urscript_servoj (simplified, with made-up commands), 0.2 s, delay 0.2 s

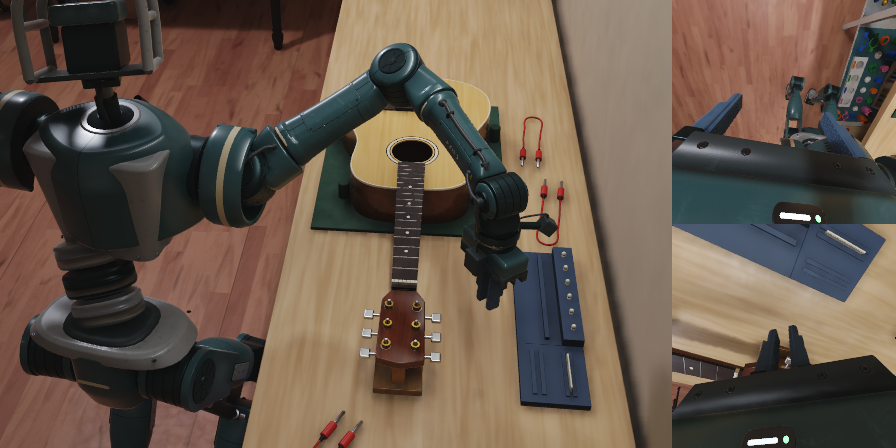R joints 134 45 68 93 -120 -79 -95, -24 -661 128, 0 0 -100, -71 -70 0, 15. L joints -3 133 40 103 -38 106 -142, 307 281 344, 0 0 -100, 0 -100 0, 110. Torso joints 263. Base. Camera -1027 -720 1119, 73 23 -65, 28 -96 -2
right: servoj([2.3304, 0.7826, 1.1817, 1.6165, -2.0878, -1.3733, -1.6556])
right: rq_move(221)
left: servoj([-0.0518, 2.3159, 0.7049, 1.8042, -0.6616, 1.8415, -2.4723])
left: rq_move(0)
set_torso([0.263])
set_base([0.000, 0.000, 0.0000])

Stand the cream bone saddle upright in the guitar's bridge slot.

right: servoj([2.4660, 1.0553, 1.1698, 1.1359, -2.1153, -1.3817, -2.0001])
set_base([0.000, 0.000, 0.0004])
